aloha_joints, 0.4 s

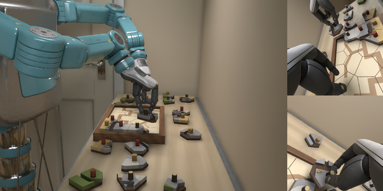R joints 75 16 -86 101 34 -87 87, 494 -7 116, 1 4 -100, 100 -5 0, 1, tips 15 36 125, 16 60 125, 7 44 69. L joints 98 62 -117 119 72 -32 13, 427 201 109, 0 0 -100, -64 77 0, 12, tips 14 -28 125, 15 -65 125, 6 -44 74. Torso joints 372. Base. Camera 691 -848 377, -23 94 -24, 97 24 2
[1.718, 1.086, -2.039, 2.073, 1.249, -0.559, 0.233, 0.12, 0.014, -0.028, 0.125, 0.015, -0.065, 0.125, 0.006, -0.044, 0.074, 1.305, 0.283, -1.508, 1.756, 0.593, -1.523, 1.526, 0.01, 0.015, 0.036, 0.125, 0.016, 0.060, 0.125, 0.007, 0.044, 0.069, 0.372, 0.000, 0.000, 0.000]

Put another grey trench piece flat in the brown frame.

[1.740, 1.212, -2.058, 1.883, 1.466, -0.532, 0.018, 0.13, 0.015, -0.028, 0.125, 0.015, -0.065, 0.125, 0.006, -0.044, 0.074, 1.224, 0.052, -1.535, 1.814, 0.518, -1.836, 1.844, 0.00, 0.015, 0.038, 0.124, 0.016, 0.058, 0.125, 0.007, 0.044, 0.069, 0.373, 0.000, 0.000, 0.000]
